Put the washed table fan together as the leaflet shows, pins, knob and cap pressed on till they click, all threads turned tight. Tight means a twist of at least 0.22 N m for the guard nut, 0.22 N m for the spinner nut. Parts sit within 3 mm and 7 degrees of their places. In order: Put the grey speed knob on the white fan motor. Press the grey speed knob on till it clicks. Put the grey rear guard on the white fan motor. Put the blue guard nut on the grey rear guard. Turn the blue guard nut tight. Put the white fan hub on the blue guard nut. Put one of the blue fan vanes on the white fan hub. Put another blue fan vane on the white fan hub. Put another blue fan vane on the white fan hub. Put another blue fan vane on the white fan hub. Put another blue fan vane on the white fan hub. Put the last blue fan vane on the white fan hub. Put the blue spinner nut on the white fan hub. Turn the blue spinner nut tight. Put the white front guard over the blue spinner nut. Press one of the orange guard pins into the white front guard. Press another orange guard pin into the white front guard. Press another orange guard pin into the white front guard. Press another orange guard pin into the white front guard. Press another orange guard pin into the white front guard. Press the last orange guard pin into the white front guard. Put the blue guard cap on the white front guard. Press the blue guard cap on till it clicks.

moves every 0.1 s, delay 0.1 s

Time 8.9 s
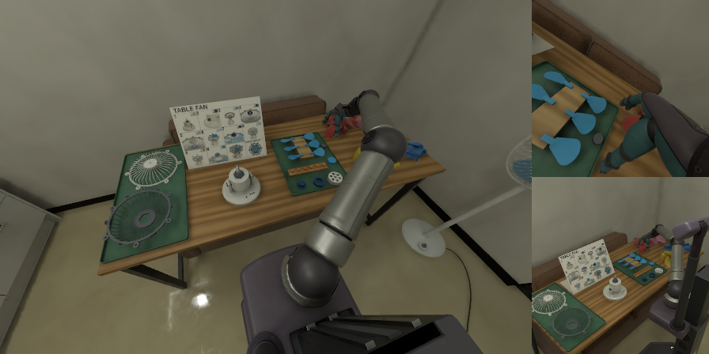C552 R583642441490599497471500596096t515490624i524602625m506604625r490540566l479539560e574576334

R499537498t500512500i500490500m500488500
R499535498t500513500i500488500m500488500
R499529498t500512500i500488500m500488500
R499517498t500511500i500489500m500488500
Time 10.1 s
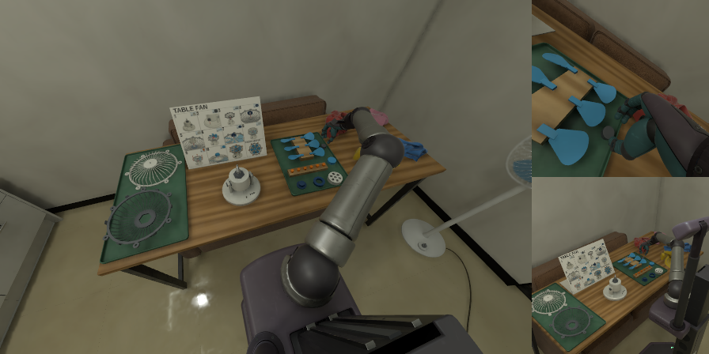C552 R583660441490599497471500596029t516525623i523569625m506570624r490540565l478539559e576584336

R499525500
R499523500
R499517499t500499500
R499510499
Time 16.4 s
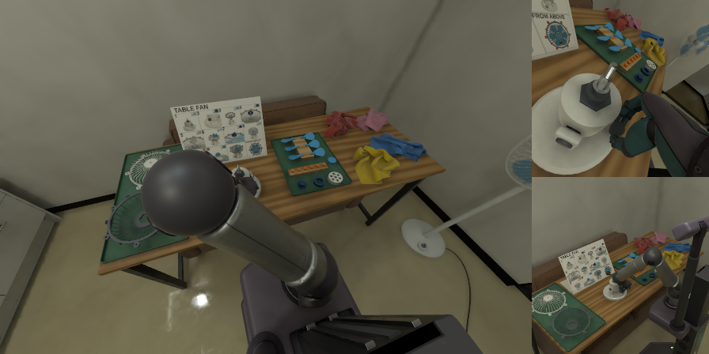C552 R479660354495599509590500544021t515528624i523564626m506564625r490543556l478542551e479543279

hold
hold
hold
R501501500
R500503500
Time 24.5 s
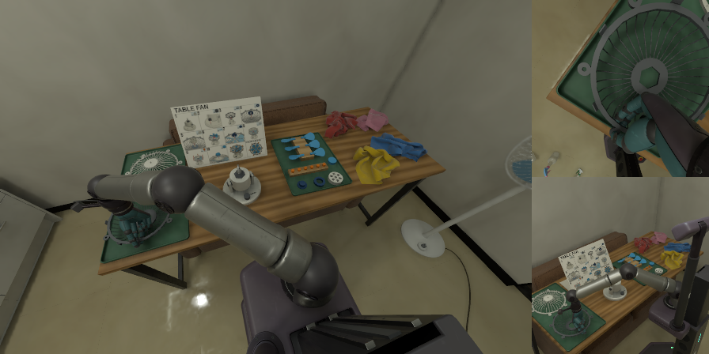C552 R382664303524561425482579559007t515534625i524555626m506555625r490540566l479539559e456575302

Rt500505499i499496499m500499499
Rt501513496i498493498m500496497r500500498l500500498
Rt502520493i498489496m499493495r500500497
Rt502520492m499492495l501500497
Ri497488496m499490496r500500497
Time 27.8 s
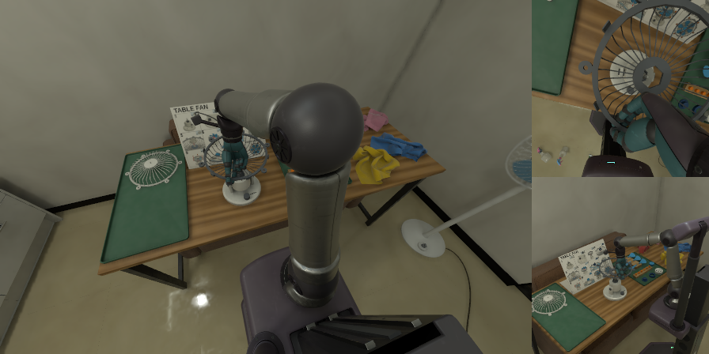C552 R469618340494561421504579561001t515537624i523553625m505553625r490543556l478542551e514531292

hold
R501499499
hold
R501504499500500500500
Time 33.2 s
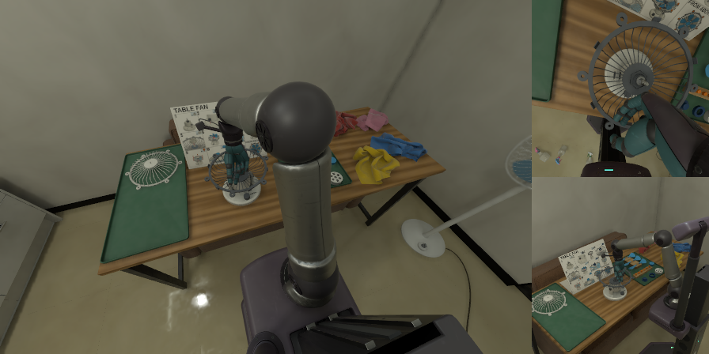C552 R469625345495559420509580559023t515528624i524566625m506566625r490540566l479539560e510534299

R506487501501499501500t500493500i500507500m500507500
R512474503502496501500t500481500i500518500m500518500
R525468508506491500500t500479500i500520500m500520500
R536472512510486500500
R543481514513483501500
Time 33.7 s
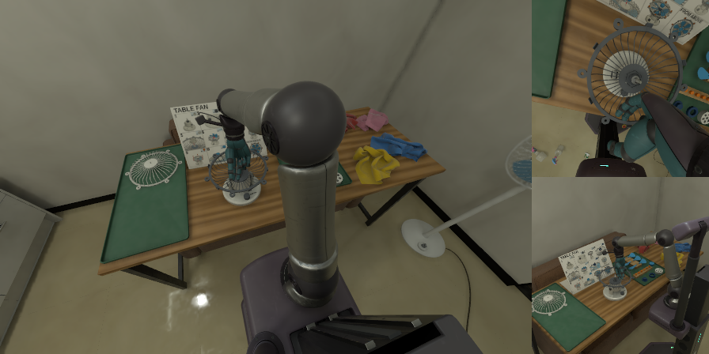C552 R473619346499561421506579561053t515513624i524581626m506581625r490540566l479539560e512533296

R545490514514482502500i500502500
R545498514514481502500
R545503513513481503500
R545506513513481504500
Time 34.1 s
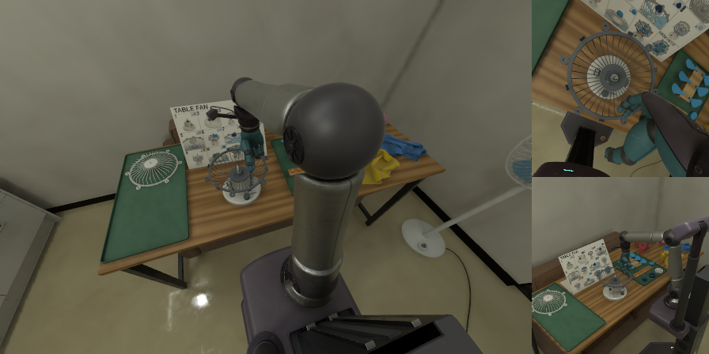C552 R488615352513573433491568573066t515506624i524587625m506587625r490540566l479539560e518530288

R545509513513481505500
R545511513514481505500
R545513513513481506500
R545515513513481507500
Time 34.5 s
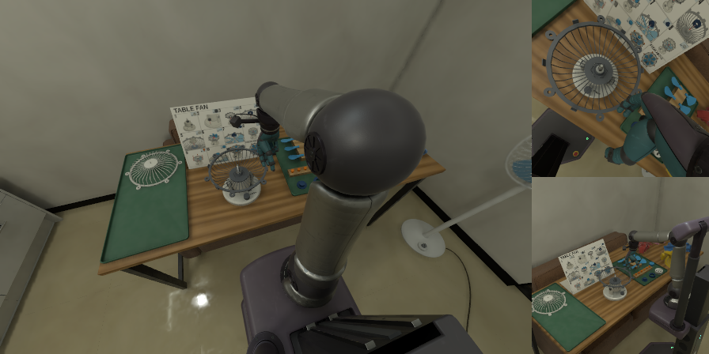C552 R504618357522584450470555578066t515506624i524587626m506587625r490540566l479539560e523528282

R546517514512481508500
R547519514512481508500
R548520514511481508500
R548522514511481509500
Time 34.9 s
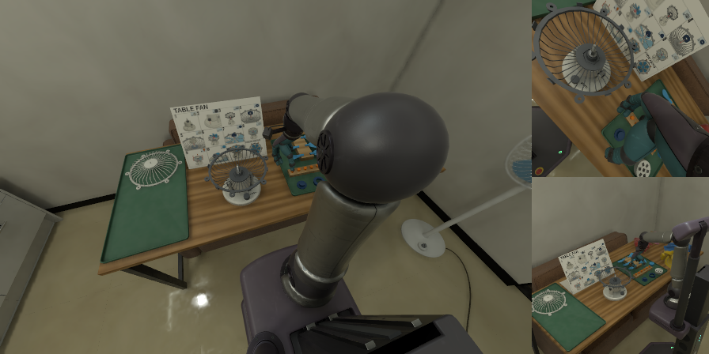C552 R520624363523592468447539575066t515506624i524587626m506587625r490540566l479539560e525528281

R549524514510481510500
R550527515510480511500
R550530515509480511500
R551533516509481511500
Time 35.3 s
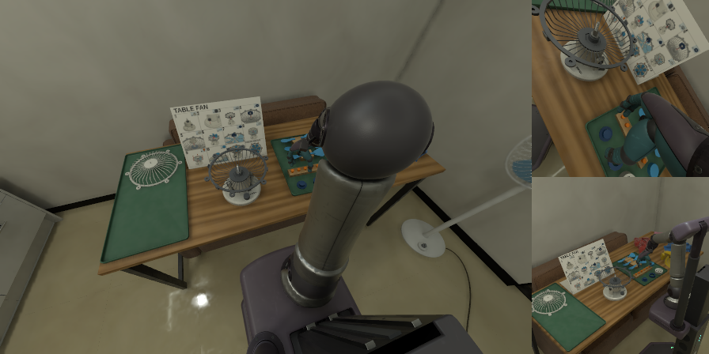C552 R537633369518597484428524565066t515506624i524587626m506587625r490540566l479539560e528530291

R552537516508482511500
R551540516507483511500e540531557
R547542514505485510500
R536539512503489507500
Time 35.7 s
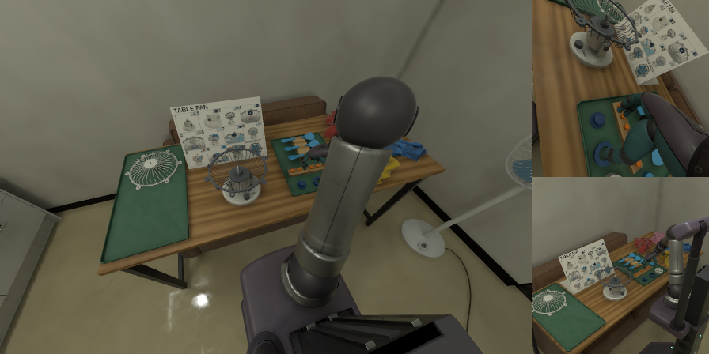C552 R554646375506600496413507548066t515506624i524587626m506587625r490540566l479539560e540538310

R526533508502494504500
R514521504
R506509501501499500500
hold
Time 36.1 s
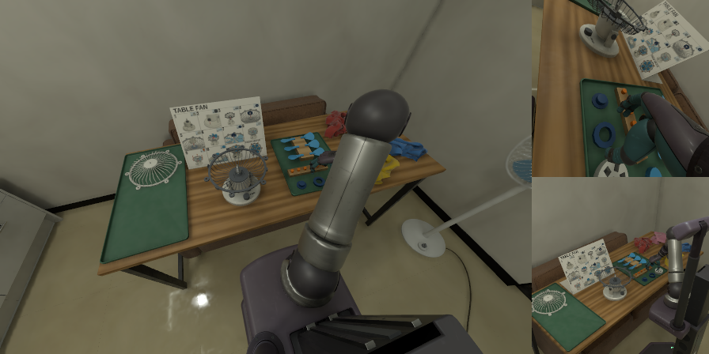C552 R564658379499600499408500540066t515506624i524587626m506587625r490540566l479539560e550548321

hold
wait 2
R499499498
R498499498
hold
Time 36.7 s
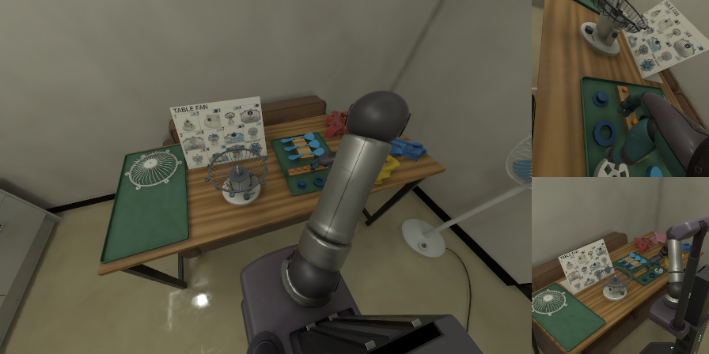C552 R565659379500600500408500539066t515506624i524587626m506587625r490540566l479539560e551548322

hold
hold
hold
R500508499
R500517499
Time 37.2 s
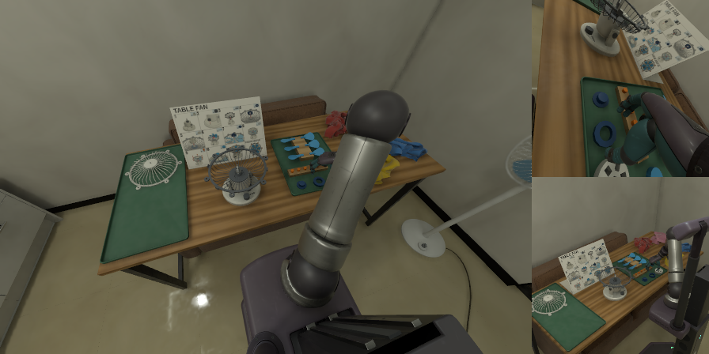C552 R564659379500600500408500539066t515506624i524587626m506587625r490540566l479539560e550548322

R500525499
R501527499
R500523499
R500518499
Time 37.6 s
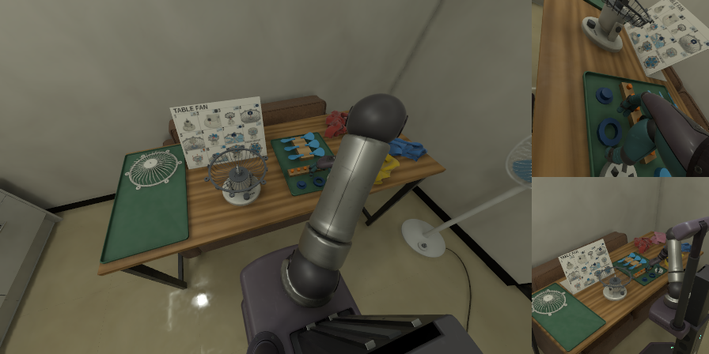C552 R564667379500600499408500539066t515506624i524587626m506587625r490540566l479539560e553552326

R499510499
R500505499
hold
hold
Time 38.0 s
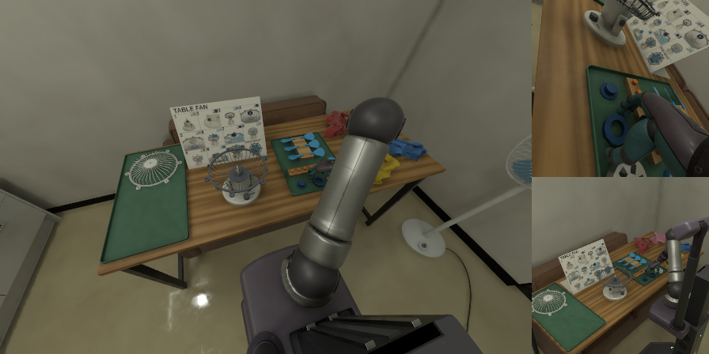C552 R564671379500600500408500539066t515506624i524587626m506587625r490540566l479539560e554554327

hold
Rt500506500i500495500m500495500
hold
Rt500506500m500495500
Rt500505500i500495500m500495500
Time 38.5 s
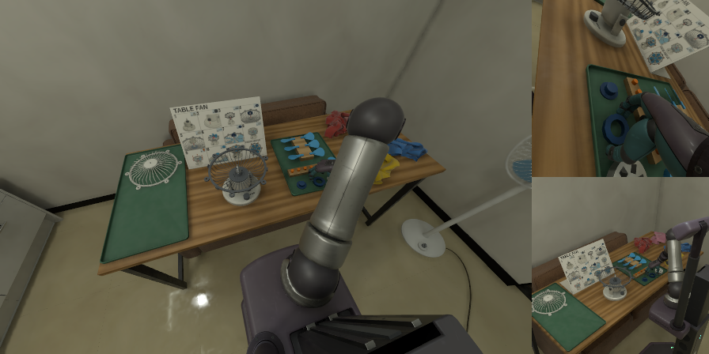C552 R564671379500600500408500539057t515511624i524583626m506583625r490540566l479539560e554554327

Rt500505500i500495500m500495500
Ri500495500m500495500
Rt500501500i500499500m501500500
Rt501507500i500498500m500498500r500500499l500500499
Rt501513499i500495499m500496499r500500497l500500497
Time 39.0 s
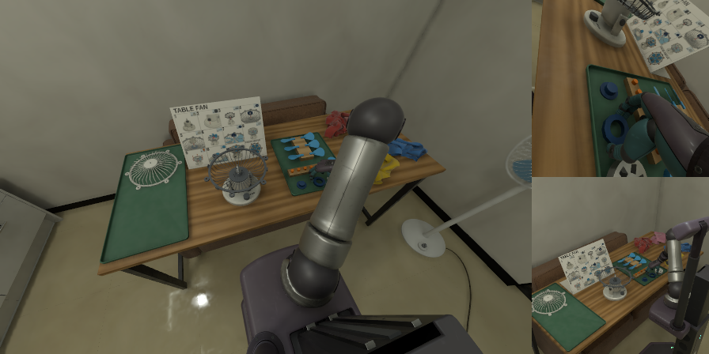C552 R564671379500600500408500539051t515513624i524579626m506579625r490540566l479539560e554554327

Rt501515498i499493499m500494498
Rr500500497l501500497
Rt501515498i499491499m500492499r500500497l501501498
R499494499l501501498
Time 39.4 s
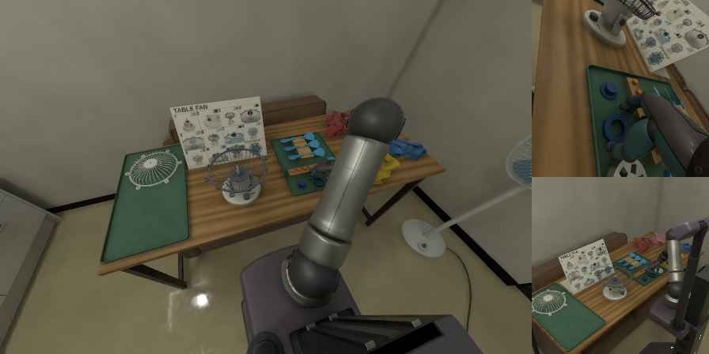C552 R564671379500600500408500539049t515515624i524579625m506579625r490540562l479539556e554554327

R497483499500499500500r500500497l500500498
R490471497500495500500
R478460494500489500500i499492499r500500497l500500498
R466455490500481500500e474477482
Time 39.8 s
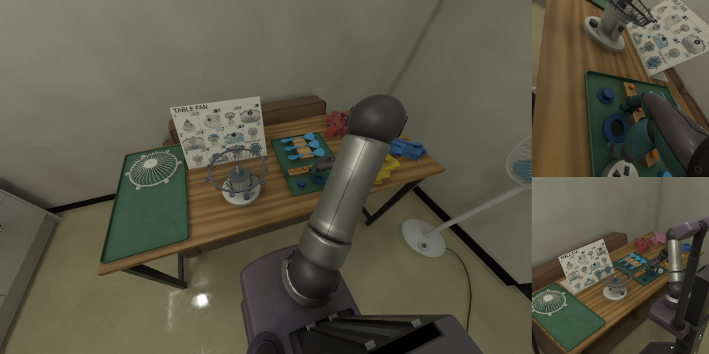C552 R562665379500600500407500536048t515515624i524579625m506578625r491540559l479540554e553551325

R457453488500475500500
R452455487500471500500r499501499l500501498
R449457486500468500500
R448459486500467500500
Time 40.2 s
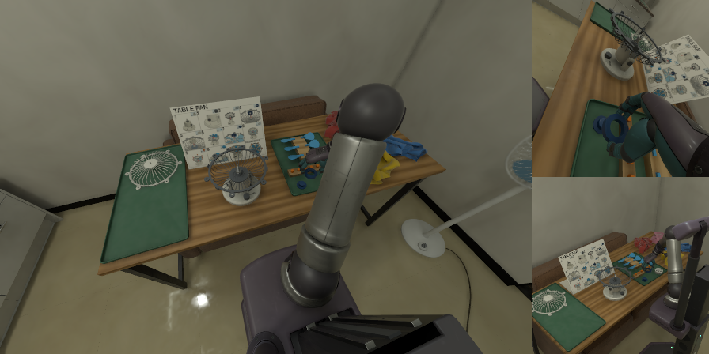C552 R548649375500600500400500507048t515515624i524579625m506578625r490541557l479541552e544543318

R446461486500466501500m500493498r500501499l500501499
R444463486499465501500
R443465487499464500500
R442467487500463500500t500515498r500502499
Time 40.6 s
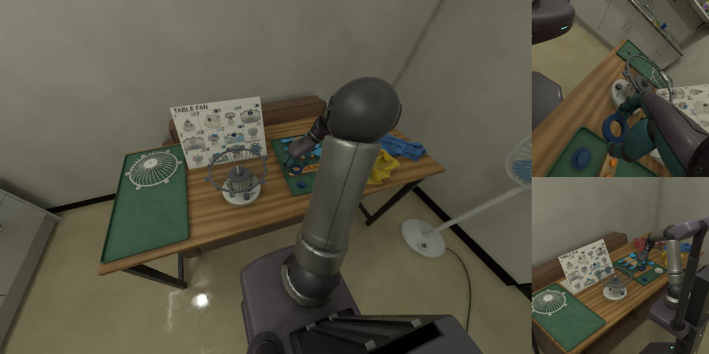C552 R528635370500600500406500465048t515515624i524579625m506578625r490542556l478542551e536538312

R441469488500464500500
R439471489500463501500
R438474490499463500500
R436479492499463500500e476506511
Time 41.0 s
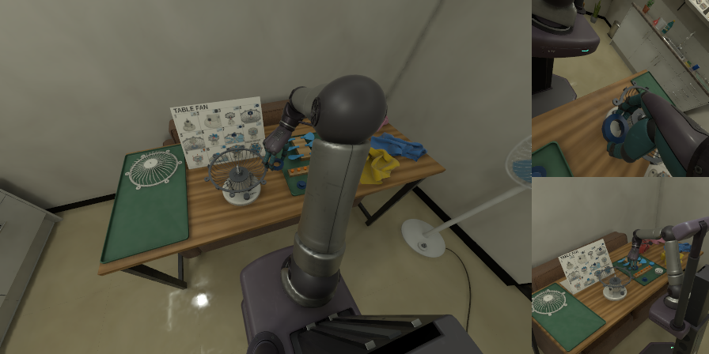C552 R507625367500600500431500428048t515515624i524579625m506578625r490543556l478542551e530537309

R435484494500464500500e473509516
R435493498500466501500
R438503503500469501500
R448513508500477501500
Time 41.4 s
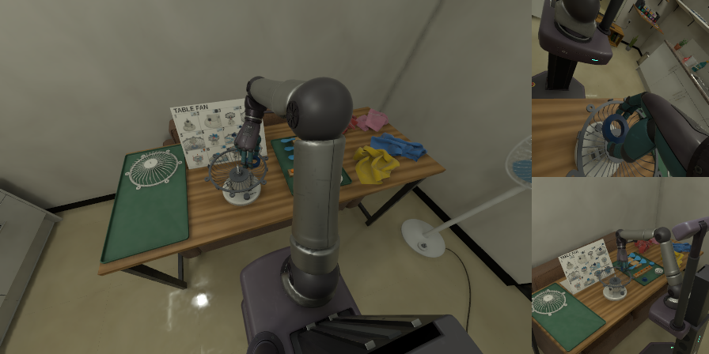C552 R484620365500600500468500405048t515515624i524579625m506578625r490543556l478542550e521539314

R462519510500486500500
R478517509500493500500
R490510505
hold
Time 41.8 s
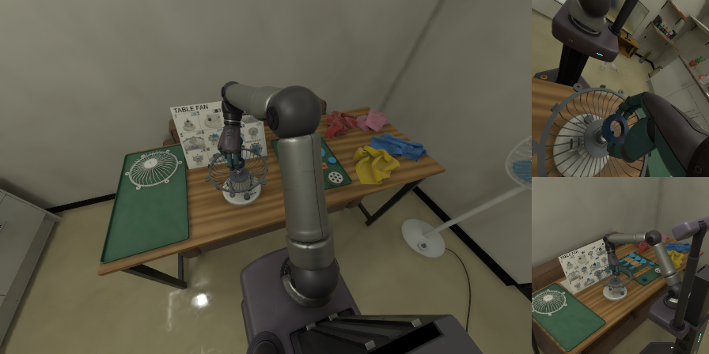C552 R471626368500600500486500401048t515515624i524579625m506578625r490543556l478542550e513547323

hold
hold
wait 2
R503499500
hold
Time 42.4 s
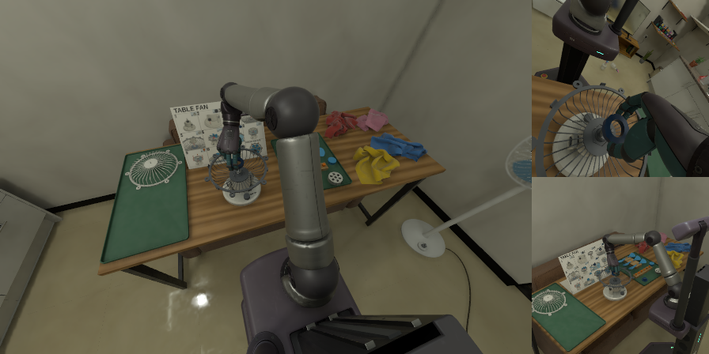C552 R471626369500600500486500401048t515515624i524579625m506578625r490543556l478542550e513548325

hold
hold
hold
R500510500t502519497i499490499m500491498
R500520501t502521497i499489499m500490498
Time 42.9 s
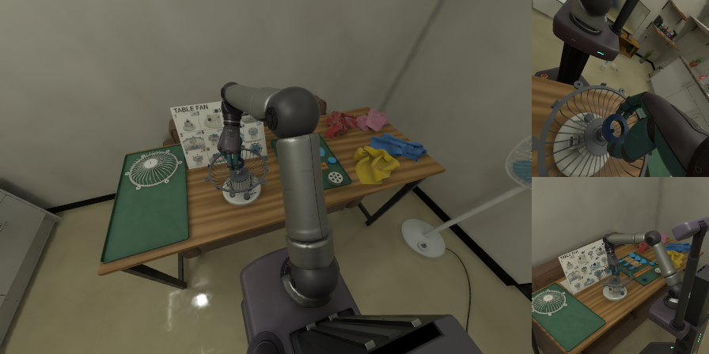C552 R471626369500600500486500401048t515515624i524579625m506578625r490543556l478542550e513547325

R500528500
R500528500t501521496
R501524499
R501519499500502500500
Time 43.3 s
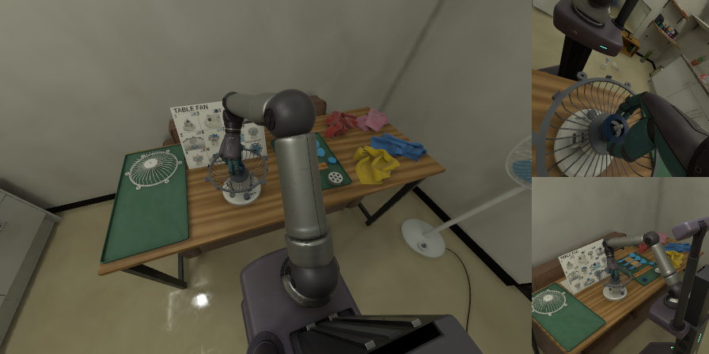C552 R471636369500600500486500401048t515515624i524579626m506578625r490543556l478542550e512550327

R501513499500511500500
R501508499500524500500
R501503499501541500500e512486486
R501500499501555501500
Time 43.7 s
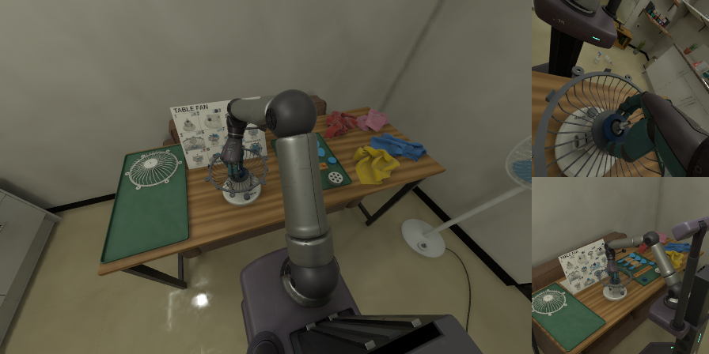C552 R471640369500600500469500405048t515515624i524579626m506578625r490543556l478542550e513551328

R500500499500564501500
R500500499500567501500
R500500499500567500500
R500500499500567500500
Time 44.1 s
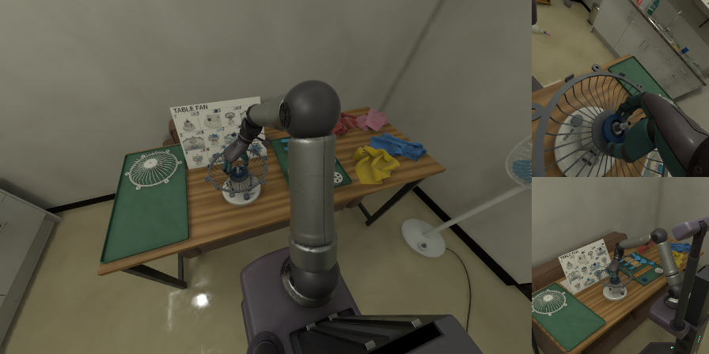C552 R471640369500600500412500453048t515515624i524578626m506577625r490543556l478542550e518542318

R499501499500567500500
R499501499501566500500
R499500499501560500500
R500500499501553500500
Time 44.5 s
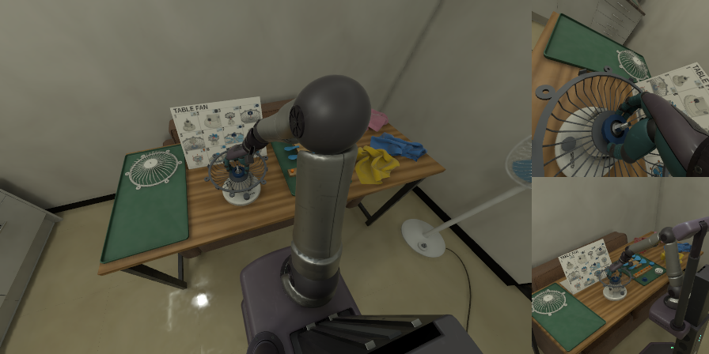C552 R471640370500600499405500531048t514514624i524577626m506577625r490543556l478542550e520534303

R500501499500547500500t503522497i499492499
R499501499501539500500
R499501499501531500500
R499501499501526500500
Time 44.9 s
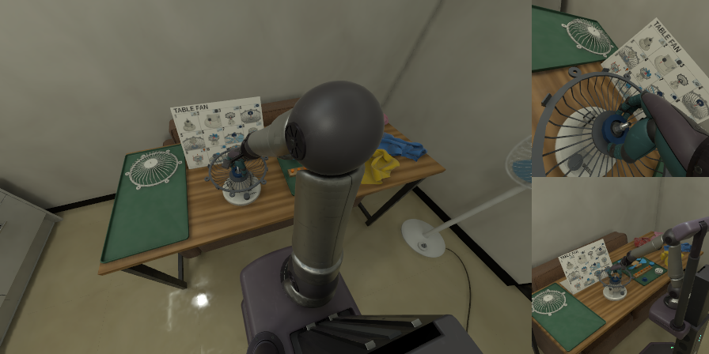C552 R471640370500600500436500577048t514514624i524577626m506577625r490543556l478542550e518530291

R499501500500525499500t504523496
R498501500500525499500e466503480
R498501500500525499500
R499501500500526499500e458509477
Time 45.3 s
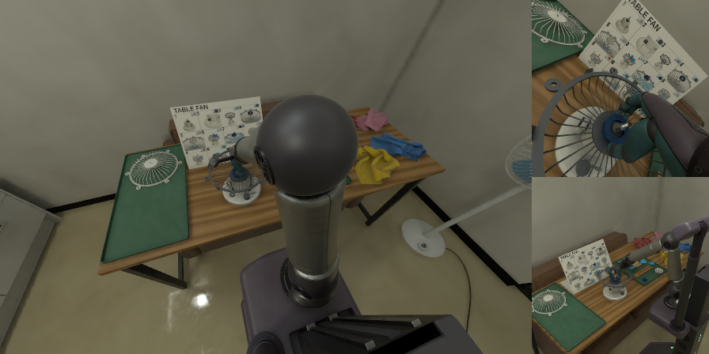C552 R471640370499600499463500593048t514514624i524577626m506577625r490543556l478542550e510530284

R499501500500527499500e454512475
R499501500500528499500
R499501500500531499500
R499501501500543498500t505522496e430536468
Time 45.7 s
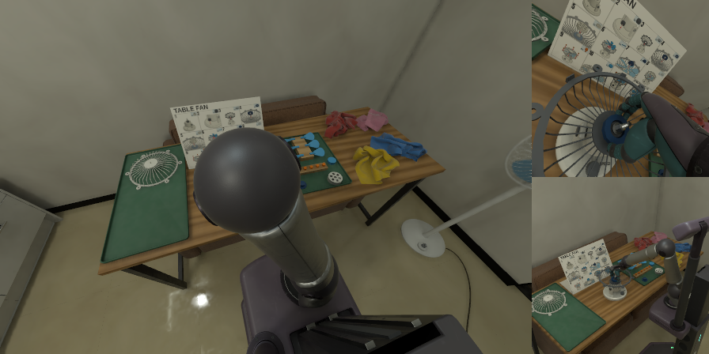C552 R471640370499600499496501600048t514514624i524577626m506577625r490543556l478542550e496534276

R499501501500555498500
R499500501501564498500
R499500501501567499500
R499500501500567499500
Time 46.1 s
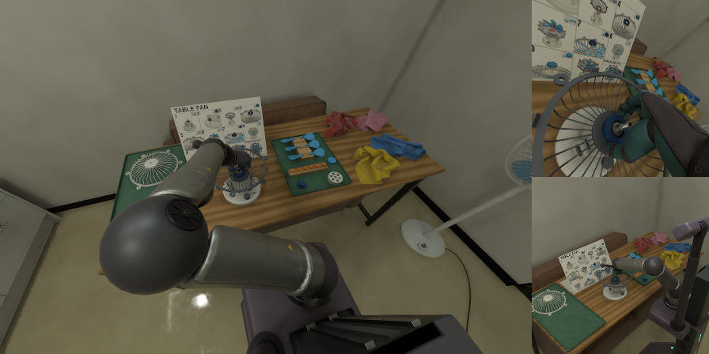C552 R472640370499600500558501582048t514514624i524577626m506577625r490543556l478542550e471548267

R499501501499567499500
R499501502499567499500
R499501502499565499500
R500500501499556499500
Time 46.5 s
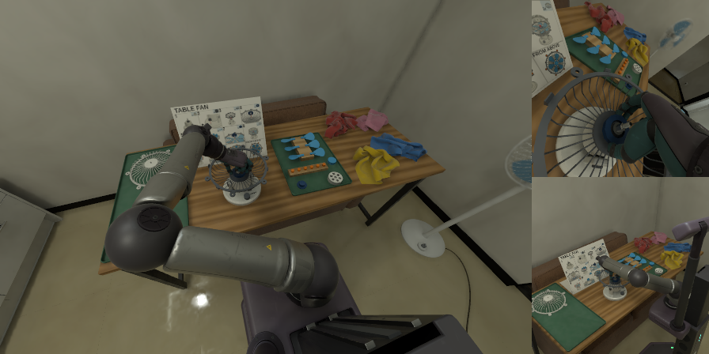C552 R472641370499600501599501514048t513514624i524577626m506577625r490543556l478542550e455567275

R500500501499543500500t507522496i499491498
R500500501499526500500
hold
hold
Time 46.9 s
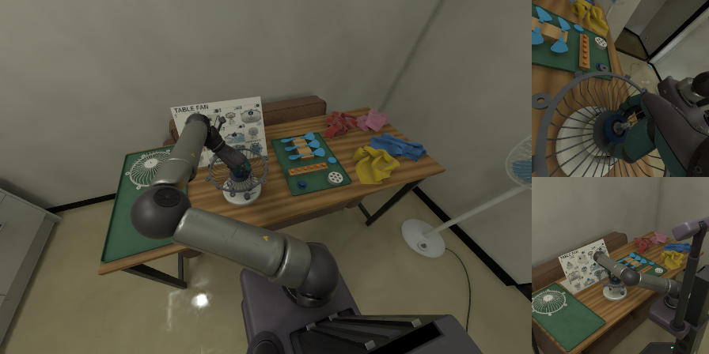C552 R471641370500600501594500466048t514515624i523578625m506578625r490543556l478542550e452575289

hold
Rt506520497m500490498
Rt503510499i500495500m500495499
R501499501500498500500t500499500i500501500m500501500
R501497501500491500500t500498500i500502500m500502500
R501496501500481500500t500496500i500504500m500504500
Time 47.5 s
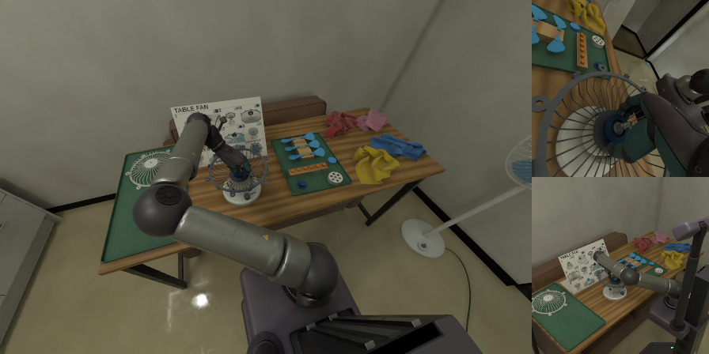C552 R471641370500600500593500464050t514515624i524579625m505579625r490543556l478542550e452575290

R500496500499463500500t501493500i500507500m501506500r500498502l500499502
R500497499500447500500t501494500i500504500m501506500r500499504l500499503e507477453
R500498498500436499500t501497500m501503500r500498507l501498506
R501499498501432499500l500500504
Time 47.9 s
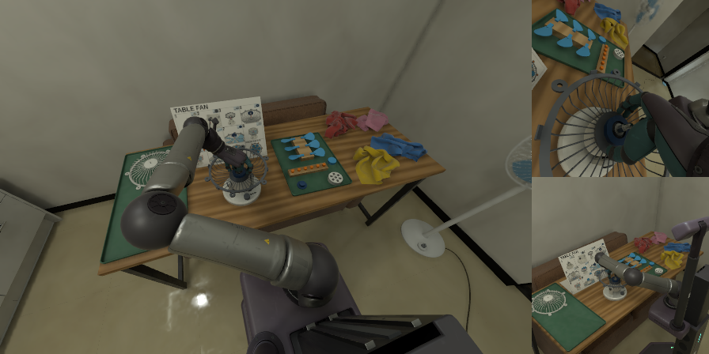C552 R471640370499600500600501501062t514508624i524585625m506585625r490542558l478541552e453570281

R501499498500431499500m500499500r500500504l500500502
R501500499500431499500r500500502l500500502
R500500498501431500500r500500502
R500500498501433500500
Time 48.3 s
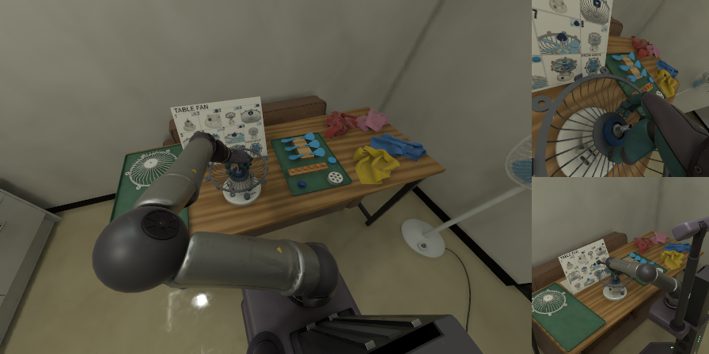C552 R471640370499600499567501574063t514508624i524585625m506586625r490541563l478540556e465554267

R500500498501443500500r500500502l500500502
R500499499501455500500r500499501
R500499499501464500500r500499501
R500498499501467501500l501499501e553481527
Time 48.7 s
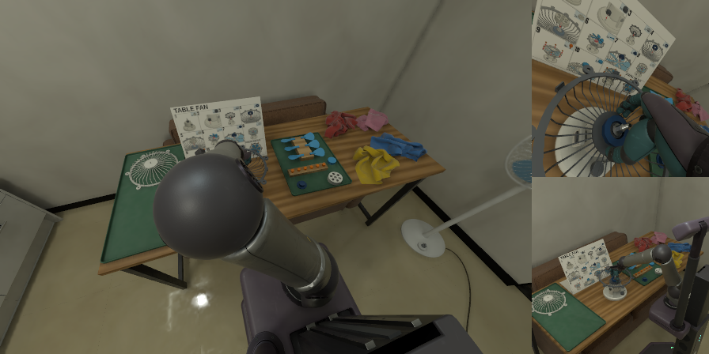C552 R471640370500600499503501600063t514508624i524585625m506586625r490541566l478540559e489536273

R501498499500470501500
R501498500500472501500
R501498500501474500500e537494521
R501498499501475500500
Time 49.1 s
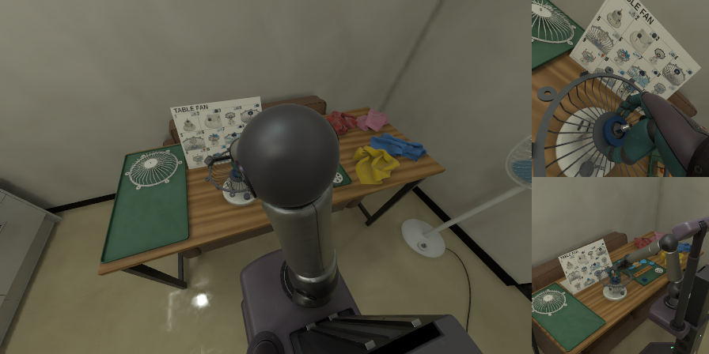C552 R471640370500600499466501594063t514508624i524585625m506586625r490540566l479539560e507531283

R501498498501475500500e523499515
R501498499500473500500
R501499500500466500500
R501499500500460501500
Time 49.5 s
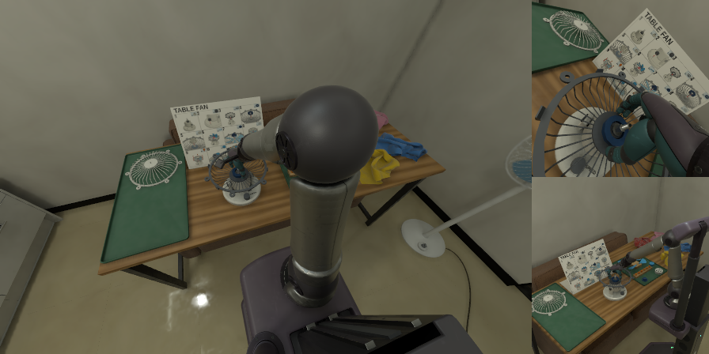C552 R471640369501600500439501579063t514508624i524585625m506586625r490540566l479539560e516530289

R501499500500454501500
R501498500500446501500
R501499500500439501500
R502500499500434501500
